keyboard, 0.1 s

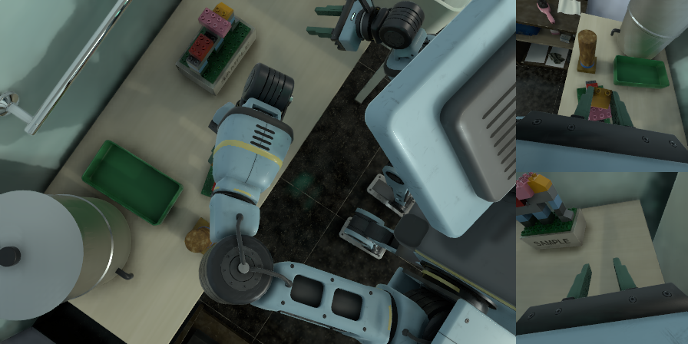R 127 935 439, -74 59 33, 40 0 92, 41. L -83 846 95, -45 71 -54, -77 0 64, 30. Base. Camera 1014, -1 100 9, 100 1 0

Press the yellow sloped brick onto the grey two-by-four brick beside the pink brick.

L> d3 f5 w9 q4 x30
